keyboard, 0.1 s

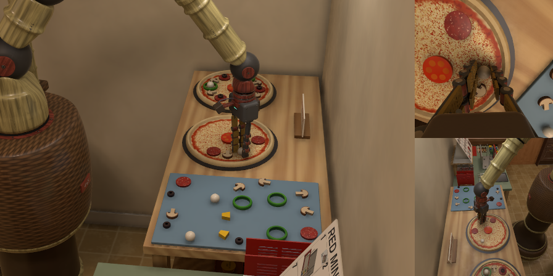R 101 1007 1442, 0 100 0, 45 0 -89, 25. Base. Camera 1042, 0 56 83, 100 0 0

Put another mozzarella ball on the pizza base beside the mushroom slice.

> z10
